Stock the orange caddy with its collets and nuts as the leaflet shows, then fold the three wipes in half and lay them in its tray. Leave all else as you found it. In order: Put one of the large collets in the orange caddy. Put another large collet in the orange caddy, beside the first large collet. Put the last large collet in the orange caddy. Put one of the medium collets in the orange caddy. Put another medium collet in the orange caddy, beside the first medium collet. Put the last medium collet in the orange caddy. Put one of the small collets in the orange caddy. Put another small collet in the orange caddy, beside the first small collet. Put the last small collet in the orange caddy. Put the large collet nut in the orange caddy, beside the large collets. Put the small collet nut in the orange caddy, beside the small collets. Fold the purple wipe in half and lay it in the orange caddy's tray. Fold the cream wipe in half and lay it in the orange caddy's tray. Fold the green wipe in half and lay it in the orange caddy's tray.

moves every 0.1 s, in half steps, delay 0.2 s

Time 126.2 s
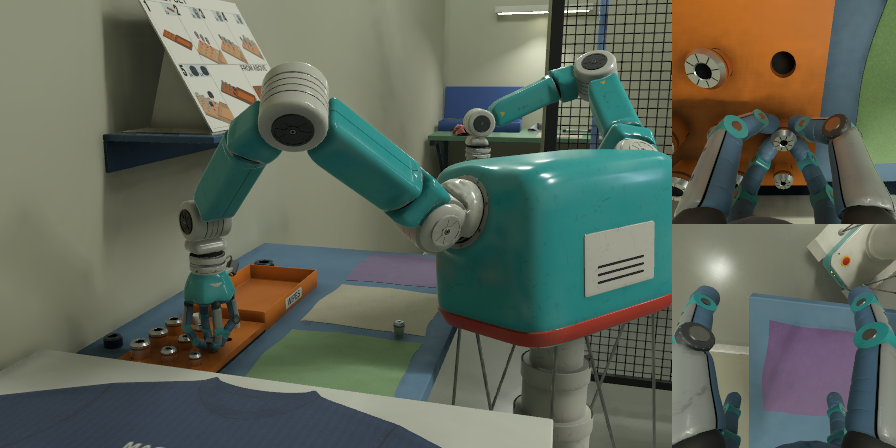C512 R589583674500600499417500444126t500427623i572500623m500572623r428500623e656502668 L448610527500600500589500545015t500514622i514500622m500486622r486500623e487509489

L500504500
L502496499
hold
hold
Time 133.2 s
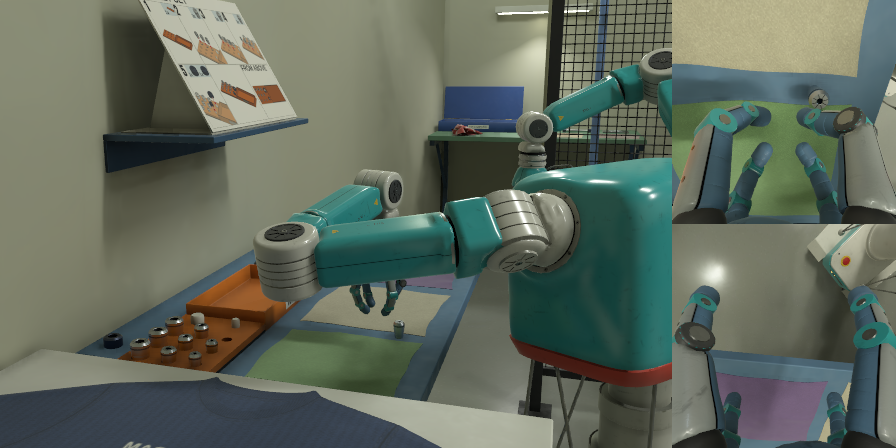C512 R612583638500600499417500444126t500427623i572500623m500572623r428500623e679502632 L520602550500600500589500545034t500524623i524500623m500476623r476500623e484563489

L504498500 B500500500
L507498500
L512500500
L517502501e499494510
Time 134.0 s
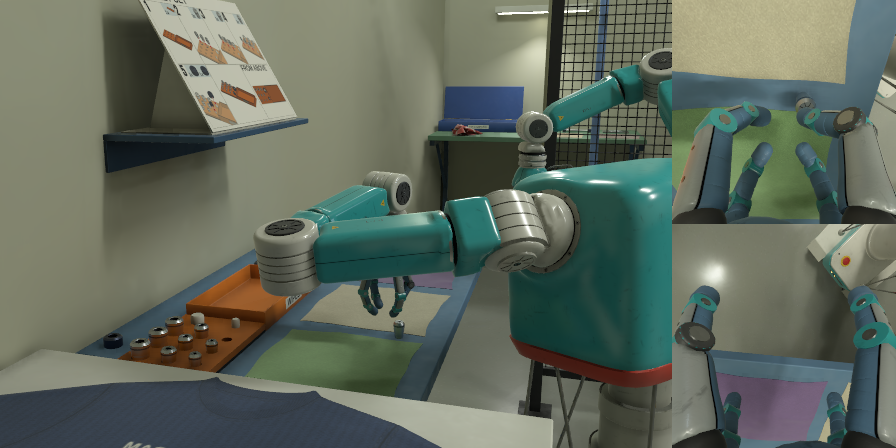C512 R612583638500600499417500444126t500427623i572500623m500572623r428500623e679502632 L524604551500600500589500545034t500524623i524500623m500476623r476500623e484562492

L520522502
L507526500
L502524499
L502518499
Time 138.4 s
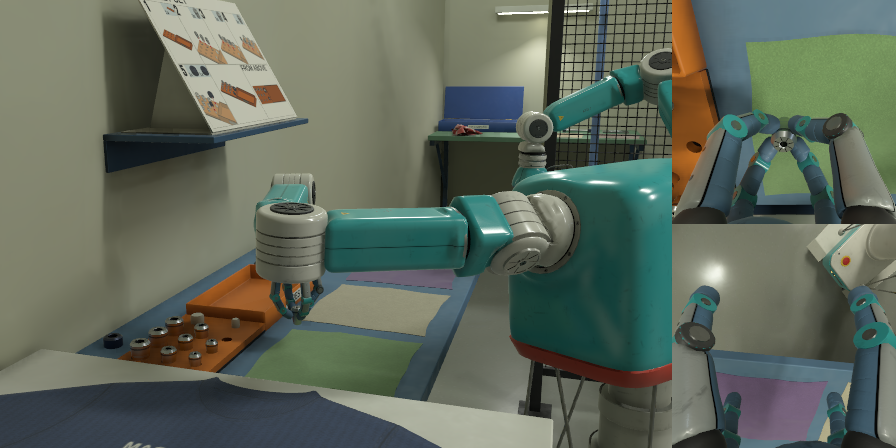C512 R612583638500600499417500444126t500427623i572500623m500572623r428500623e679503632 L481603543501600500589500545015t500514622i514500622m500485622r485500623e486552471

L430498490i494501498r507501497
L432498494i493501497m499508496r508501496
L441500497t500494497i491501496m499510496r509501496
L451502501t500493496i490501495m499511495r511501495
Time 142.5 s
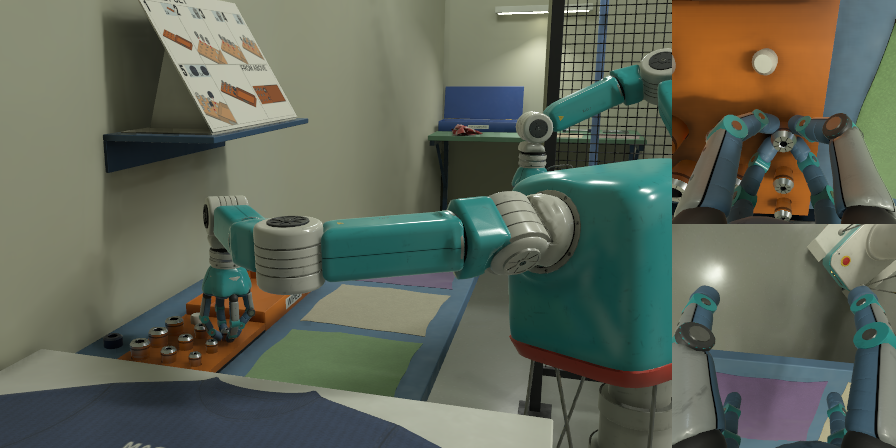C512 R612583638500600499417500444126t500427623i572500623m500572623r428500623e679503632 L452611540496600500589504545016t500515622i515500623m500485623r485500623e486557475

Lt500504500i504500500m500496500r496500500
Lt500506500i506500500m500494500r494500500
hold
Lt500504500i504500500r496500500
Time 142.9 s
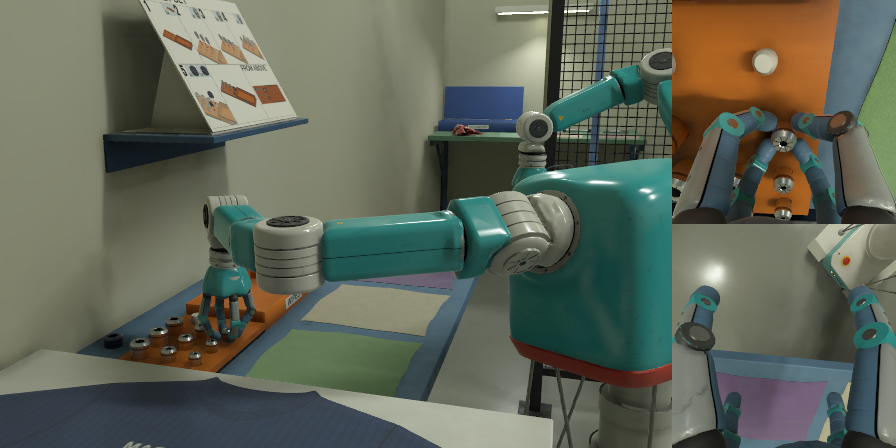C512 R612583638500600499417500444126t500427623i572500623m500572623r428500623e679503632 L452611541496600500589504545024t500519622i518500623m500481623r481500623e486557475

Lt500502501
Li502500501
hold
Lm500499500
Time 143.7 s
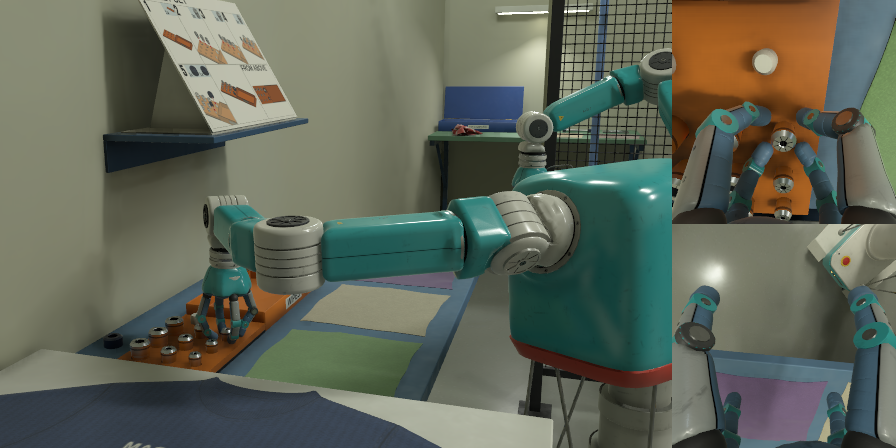C512 R612583638500600499417500444126t500427623i572500623m500572623r428500623e679503632 L452611541496600500589504545034t500523623i524500623m500476623r477500623e486557475

L499490498t500501501
L502480499
L503470501
L505464504
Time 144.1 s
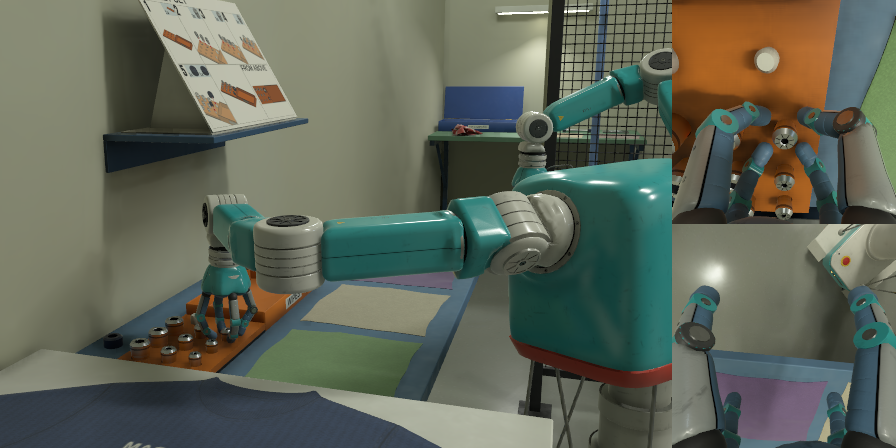C512 R612583638500600499417500444126t500427623i572500623m500572623r428500623e679503632 L452610540496600500589504545035t500524623i524500623m500476623r476500623e486557475

L507460515t500502499i502500499m500498500r498500500
L516470533t500510499i511500499m500489500r490500500
L524486553t500514500i515500500m500485501r486500501
L532496565t500511500m500488500r488500500
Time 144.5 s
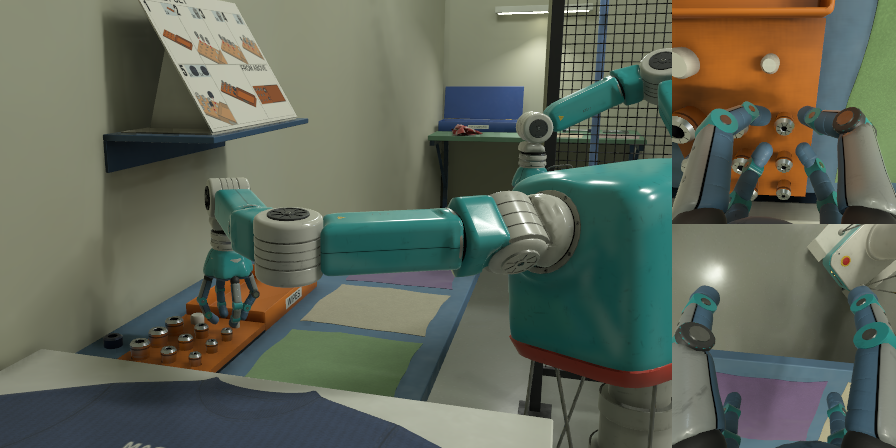C512 R612583638500600499417500444126t500427623i572500623m500572623r428500623e679503632 L453603543496600500589504545037t500526623i525500623m500475623r475500623e485555476

L532496569m500493500
L533496571503498501500
L533496571i501500500
L533496571503498501500
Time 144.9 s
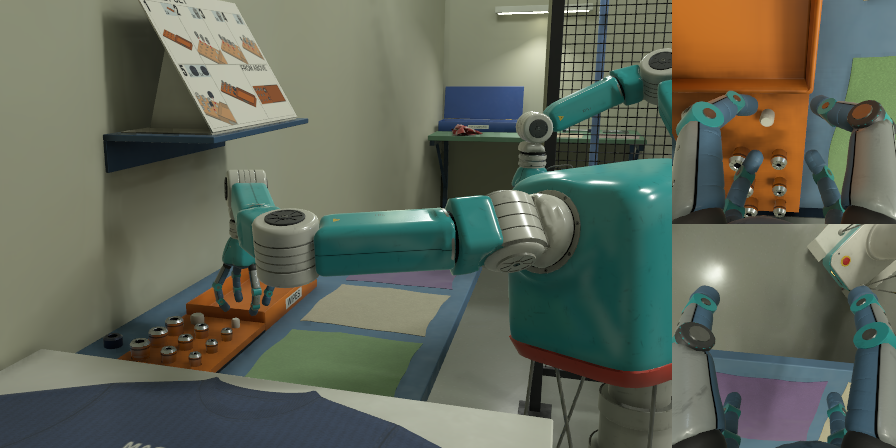C512 R612583638500600499417500444126t500427623i572500623m500572623r428500623e679503632 L461602559496600501589504546063t500538623i538500623m500462623r462500623e484559491

L533496571503498501500
L534496568504498500500
L534496568
L533496571503498501500
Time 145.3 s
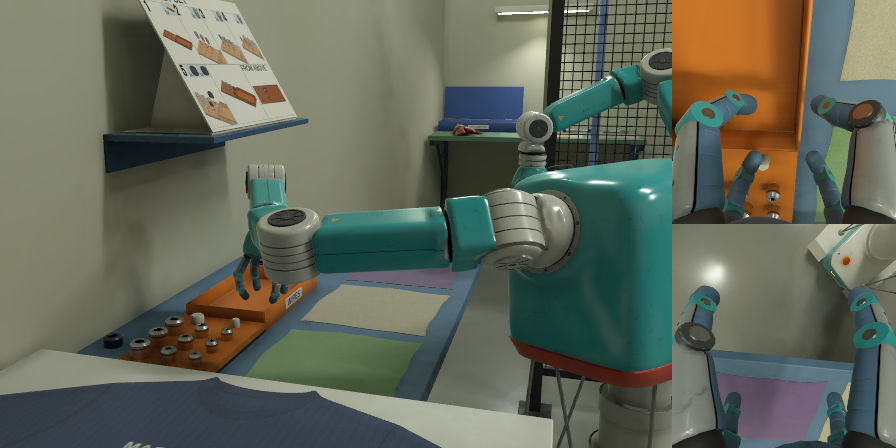C512 R612583638500600499417500444126t500427623i572500623m500572623r428500623e679503632 L467602573495600502588503547064t500539623i539500623m500461623r461500623e485561501

L533496571503498501500
L533496567504498500500
L531496563
L527496557503498501500
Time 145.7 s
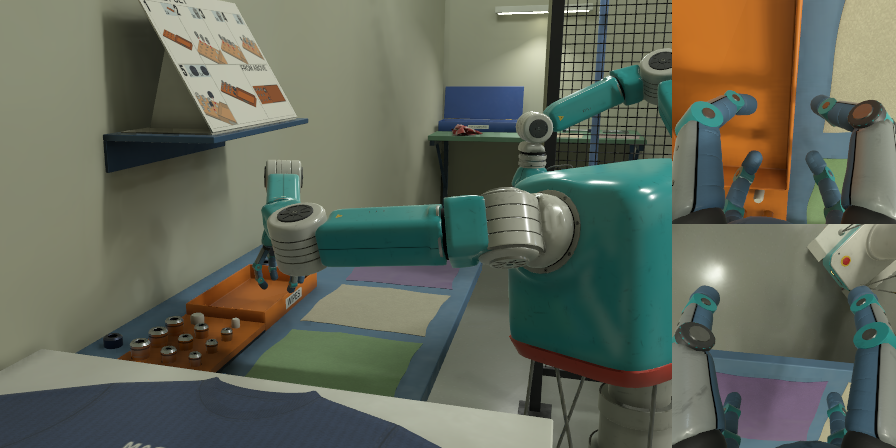C512 R612583638500600499417500444126t500427623i572500623m500572623r428500623e679503632 L475602591496600504587502549064t500539623i539500623m500461623r461500623e489562518

L524496549503498501500
L519496538
L515496531503500501500
L511498521503500501500
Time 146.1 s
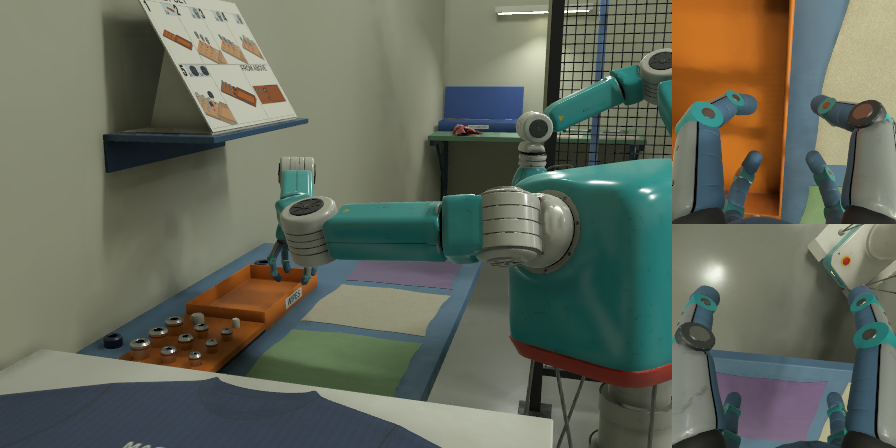C512 R612583638500600499417500444126t500427623i572500623m500572623r428500623e679503632 L480602601495600506587501550064t500539623i539500623m500461623r461500623e492561526

L508496512
L503496505
hold
hold
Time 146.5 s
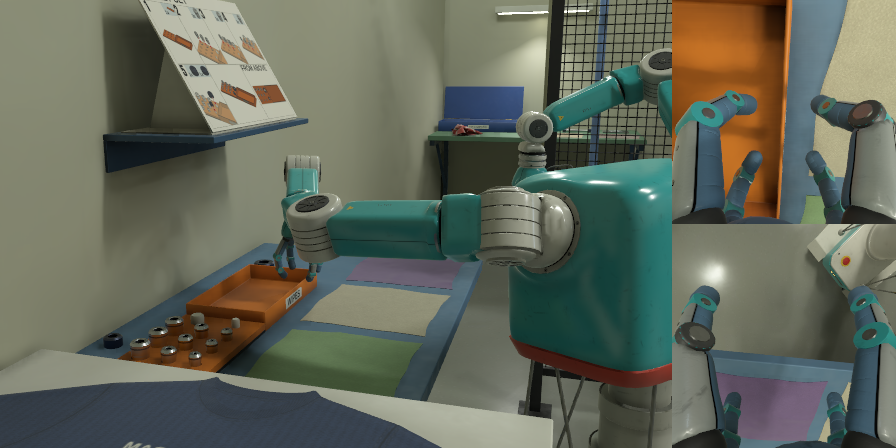C512 R612583638500600499417500444126t500427623i572500623m500572623r428500623e679503632 L482601605495600507587501550064t500539623i539500623m500461623r461500623e494561531

hold
B506500499
B519500497
B533500493
B544499490
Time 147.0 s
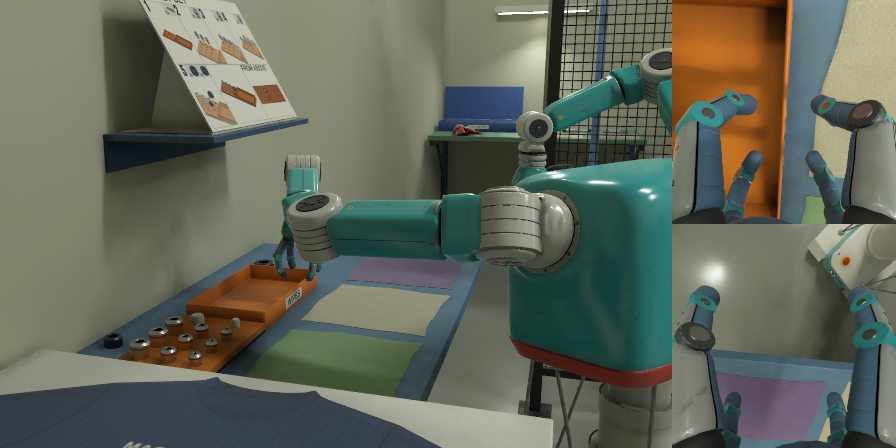C512 R612583638500600500417500444126t500427623i572500623m500572623r428500623e678503633 L481601606495600507587501550064t500539623i539500623m500461623r461500623e494561532

B552499488
B556498490
B555498492
B549498495
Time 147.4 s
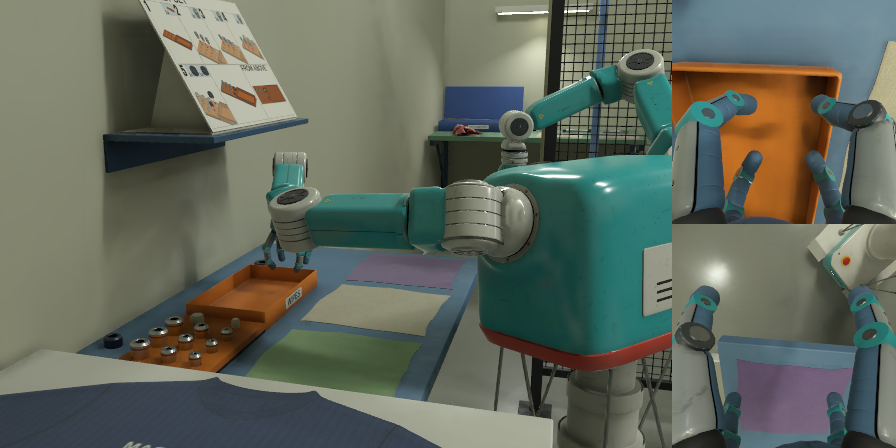C512 R603583657500600499416500446126t500427623i572500623m500572623r428500623e669503651 L472601629495600507588501547064t500539623i539500623m500461623r461500623e481561558

B541498499
B527497502
B513497505
L503494493
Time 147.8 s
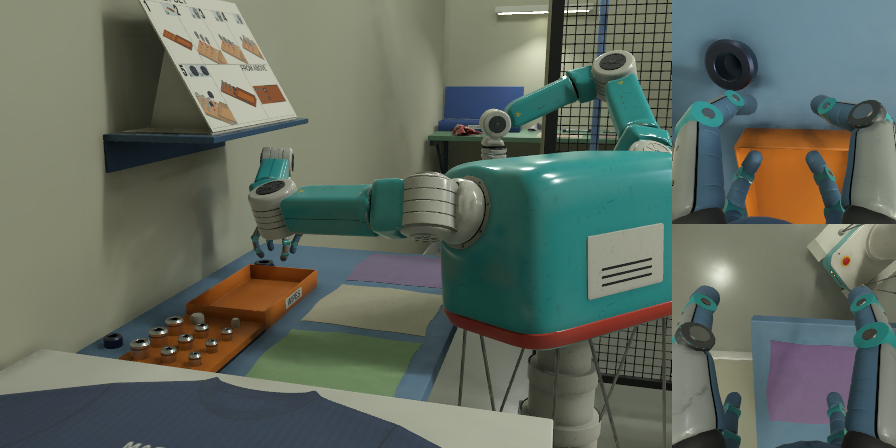C512 R597583673500600499414500449126t500427623i572500623m500572623r428500623e664503662 L465602649496600507590501544064t500539623i539500623m500461623r461500623e473561573

hold
hold
hold
hold
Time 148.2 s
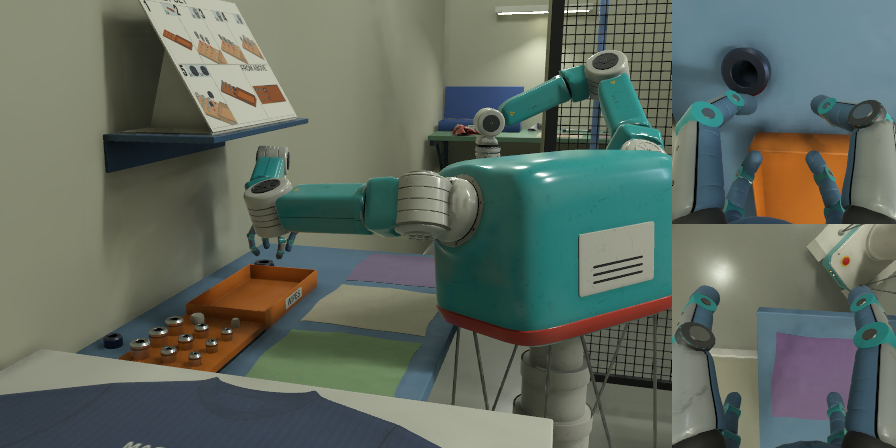C512 R595583675500600499414500448126t500427623i572500623m500572623r428500623e661502666 L463601650496600507589501545064t500539623i539500623m500461623r461500623e471561575

hold
hold
hold
L500498500 B500500500
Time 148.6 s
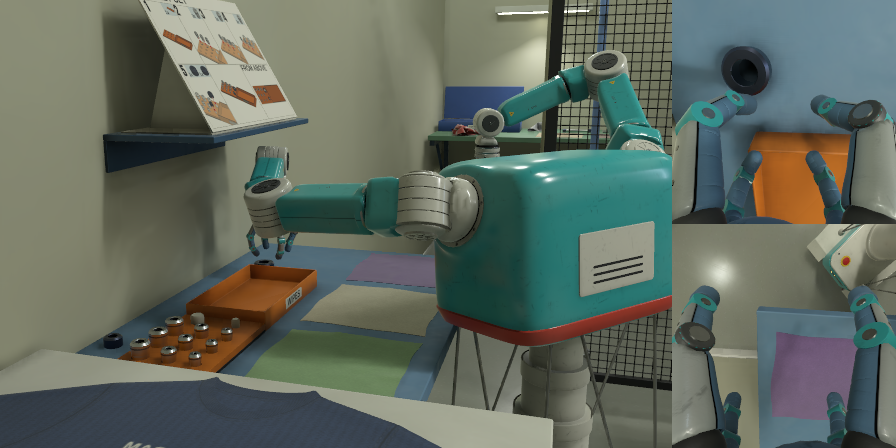C512 R594583675500600499414500448126t500427623i572500623m500572623r428500623e661503666 L463601650496600507589501545064t500539623i539500623m500461623r461500623e471561575

L498498504
L496502509
L494504513
L491506520
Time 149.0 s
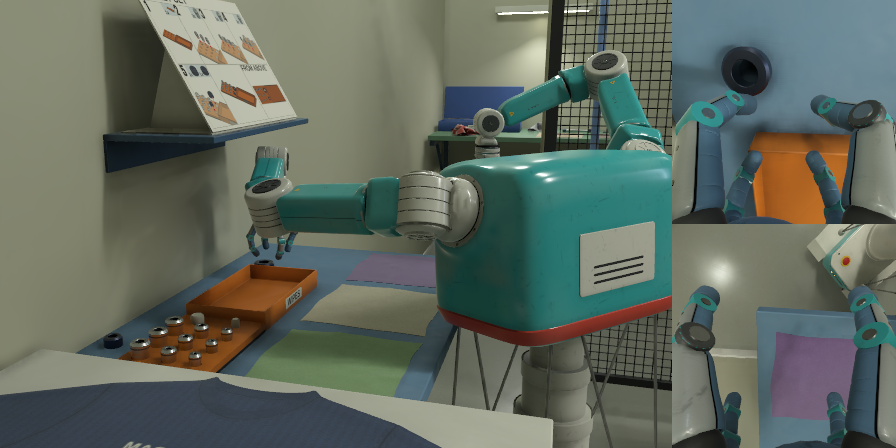C512 R595583675500600499414500448126t500427623i572500623m500572623r428500623e661503666 L462602650496600507589501545064t500539623i539500623m500461623r461500623e472561575

L487508525
L487512532
L484514534
L483516537
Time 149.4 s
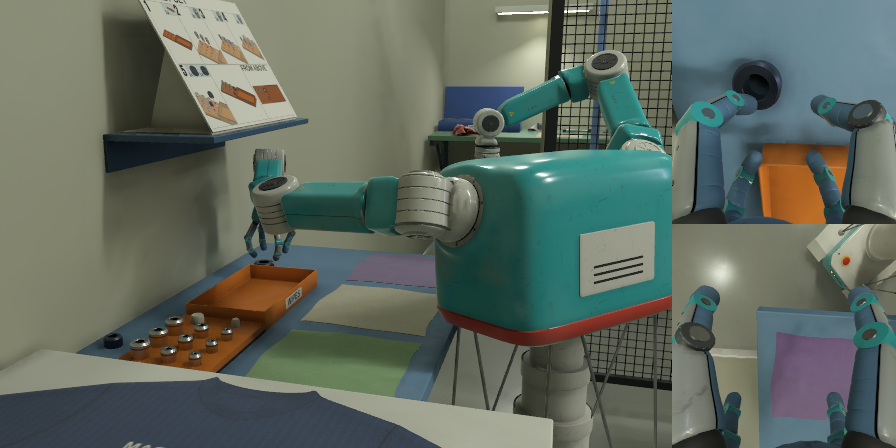C512 R594583675500600499414500448126t500427623i572500623m500572623r428500623e661503666 L460604654496600507589501545064t500539623i539500623m500461623r461500623e475560580

L484518531
L491522520
L495526508
L498524501
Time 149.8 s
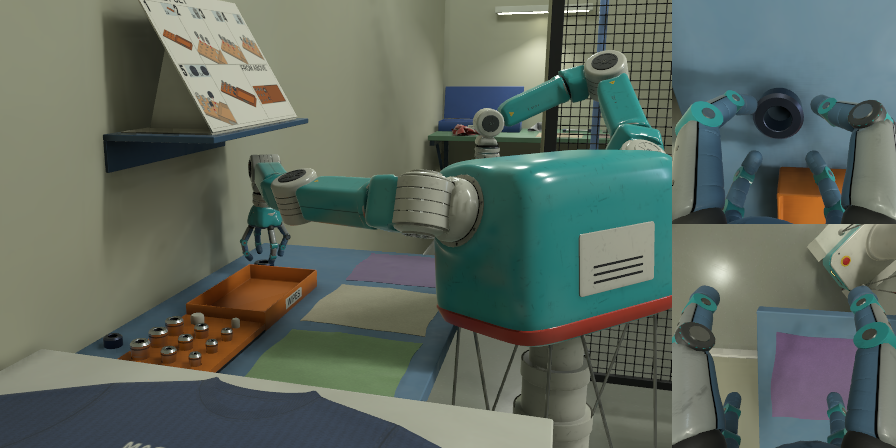C512 R594583675500600499414500448126t500427623i572500623m500572623r428500623e661503666 L457608662496600507589500545064t500539623i539500623m500461623r461500623e485558591

L501520497
L501510497
L501504497
L502500499
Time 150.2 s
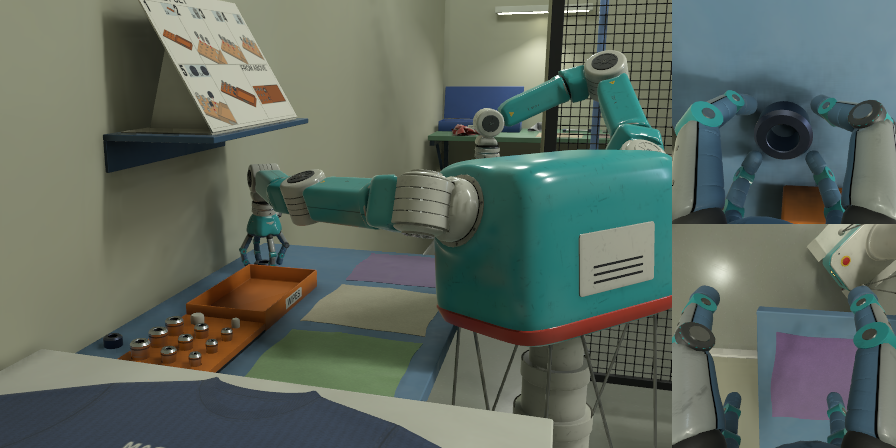C512 R594583675500600499414500448126t500427623i572500623m500572623r428500623e661503666 L456614663495600507589501545064t500539623i539500623m500461623r461500623e487560593

hold
hold
Lt500496500i496500500m500504500r504500500
Lt500488500i488500500m500512500r512500500
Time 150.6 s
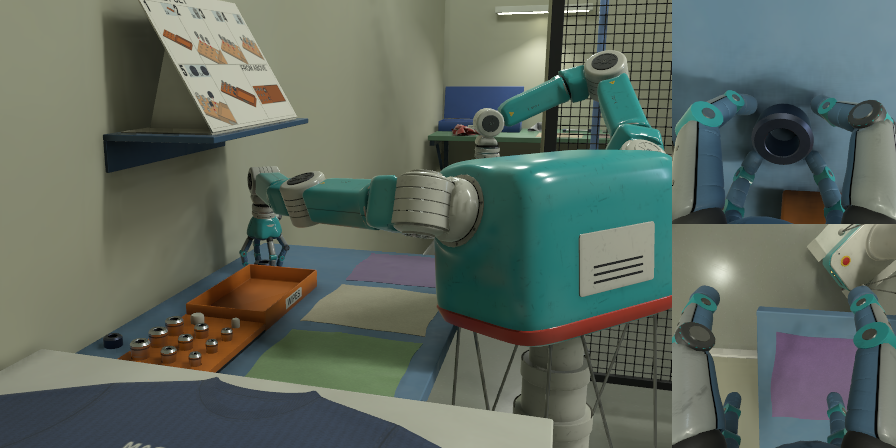C512 R594583675500600499414500448126t500427623i572500623m500572623r428500623e661503666 L456615663495600507589501545064t500539623i539500623m500461623r461500623e487560593

Lt500488500i488500500m500512500
Lt500498500i497500500m500503500r502500500
Lt500495498i491500497m500509497r508500497
Lt500489495i483500493m500517493r516500494
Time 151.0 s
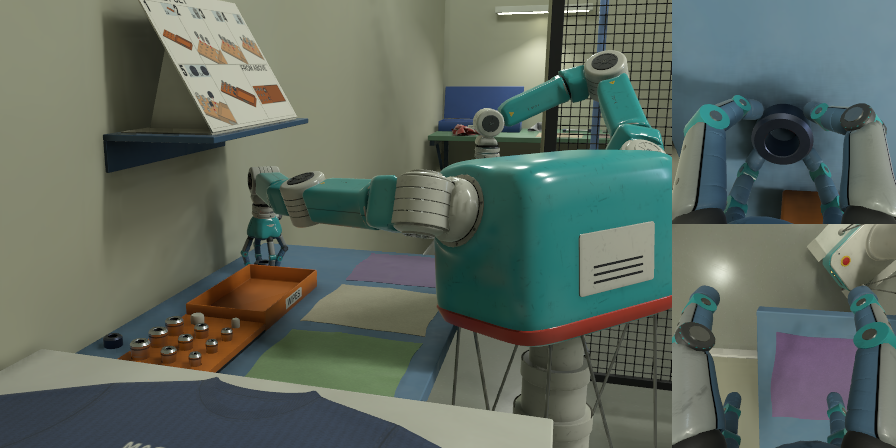C512 R594583675500600499414500448126t500427623i572500623m500572623r428500623e661503666 L456614663495600507589501545047t500529624i531500624m500469624r470500623e487560593

Lt500486494i478500491m500522491r521500492
Lt500487495
Li480500492r519500493
hold
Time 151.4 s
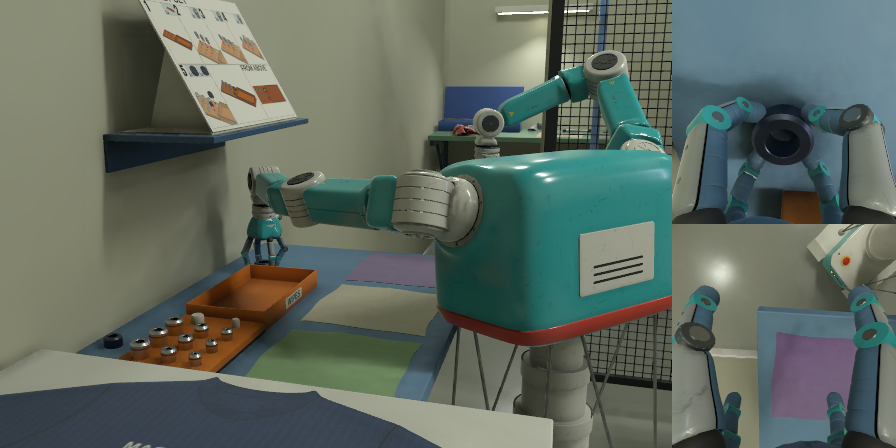C512 R594583675500600499414500448126t500427623i572500623m500572623r428500623e661503666 L456615663495600507589501545045t500528622i529500623m500470623r471500622e487560593

hold
hold
hold
hold
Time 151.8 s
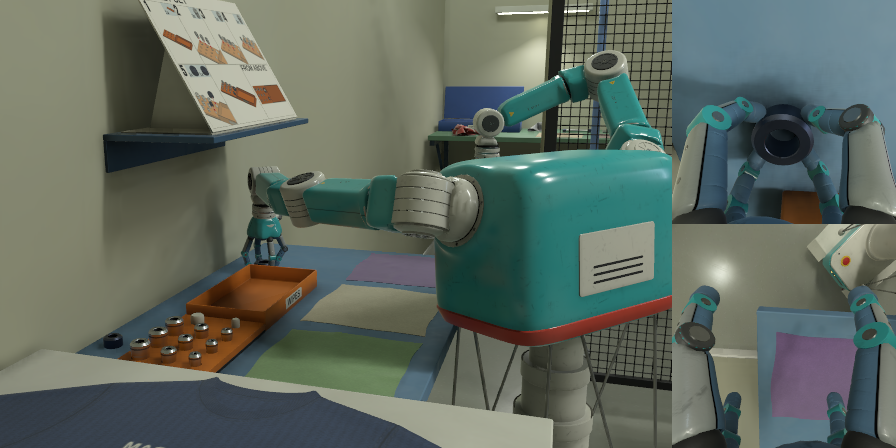C512 R594583675500600499414500448126t500427623i572500623m500572623r428500623e661503666 L456615663495600507589501545044t500528622i529500622m500470623r472500622e487560593

hold
hold
hold
hold
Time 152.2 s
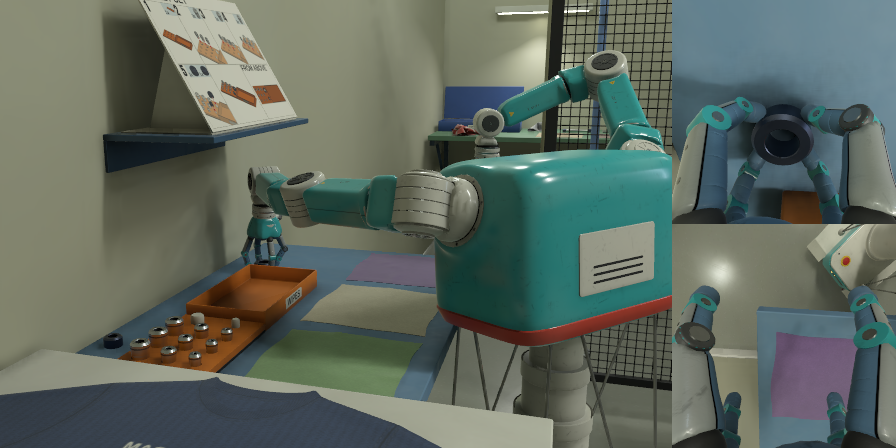C512 R594583675500600499414500448126t500427623i572500623m500572623r428500623e661503666 L456615663495600507589501545044t500528622i529500622m500470623r471500622e487560593

hold
L501494497
hold
hold
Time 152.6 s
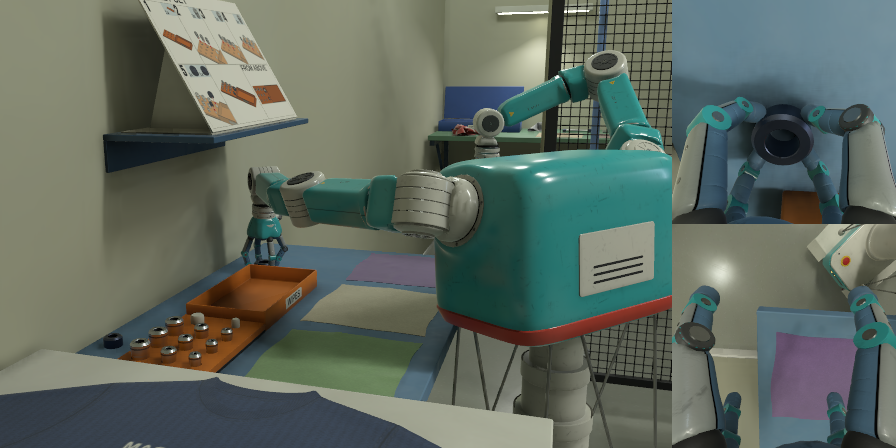C512 R594583675500600499414500448126t500427623i572500623m500572623r428500623e661503666 L456615663495600507589501545044t500528622i529500622m500470623r471500622e487560593

hold
L502490499
L501486497
L502476496
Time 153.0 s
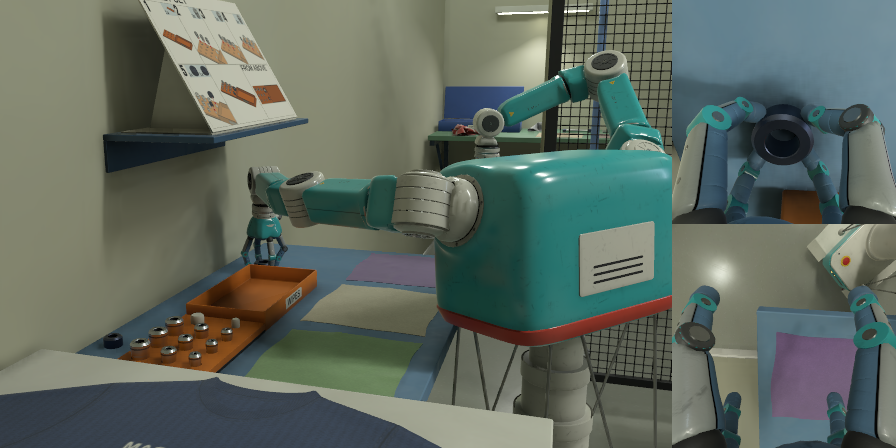C512 R594583675500600499414500448126t500427623i572500623m500572623r428500623e661503666 L456614663495600507589501545044t500528622i529500622m500470623r471500622e487560593

L502468496
L503456493
L503450486
L496452467
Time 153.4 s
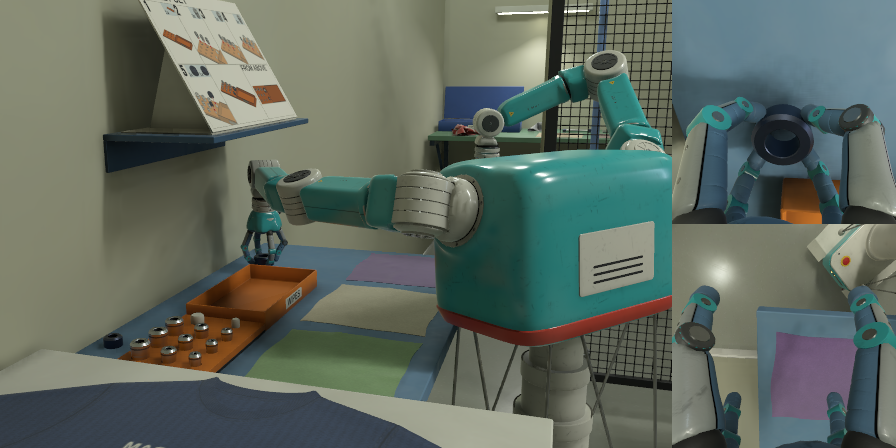C512 R594583675500600499414500448126t500427623i572500623m500572623r428500623e661503666 L456608663495600507589501545044t500528622i529500622m500470623r471500622e485558591

L491464449
L488478432
L488490425
L484494420
